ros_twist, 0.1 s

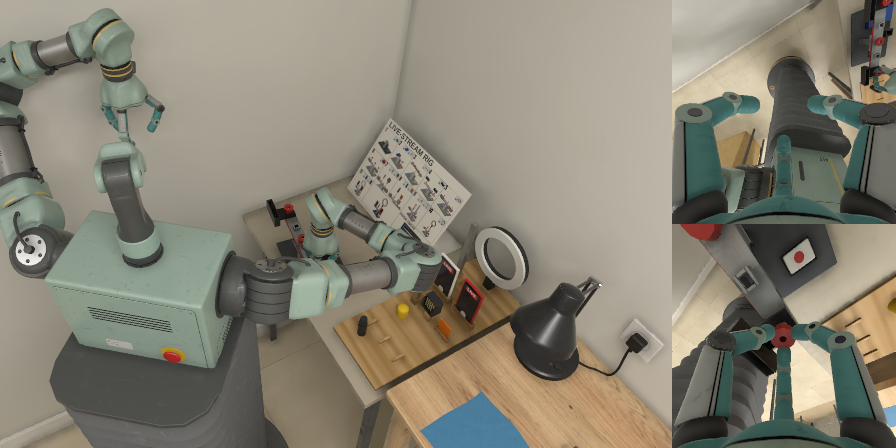R 401 -257 168, 1 2 -100, -50 -86 -2, 22, tips 0 -20 145, 17 9 145, -16 9 145. L 364 170 571, -1 0 -100, 69 -72 -1, 59, tips 0 38 139, 32 -19 139, -32 -19 139. Base. Camera -520 -392 1340, 68 7 -73, 17 -98 6

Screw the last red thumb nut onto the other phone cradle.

right_twist: {linear: {x: 0.000, y: -0.005, z: -0.013}, angular: {x: 0.00, y: 0.00, z: 0.00}}
right_gripper: {position: 0.007}
right_thumb: {thumb_x: 0.000, thumb_y: 0.000, thumb_z: 0.000}
right_index: {index_x: 0.000, index_y: 0.000, index_z: 0.000}
right_middle: {middle_x: 0.000, middle_y: 0.000, middle_z: 0.000}
left_twist: {linear: {x: 0.000, y: 0.000, z: 0.000}, angular: {x: 0.00, y: 0.00, z: 0.00}}
left_gripper: {position: 0.059}
left_thumb: {thumb_x: 0.000, thumb_y: 0.000, thumb_z: 0.000}
left_index: {index_x: 0.000, index_y: 0.000, index_z: 0.000}
left_middle: {middle_x: 0.000, middle_y: 0.000, middle_z: 0.000}
cmd_vel: {linear: {x: 0.000, y: 0.000}, angular: {z: 0.00}}
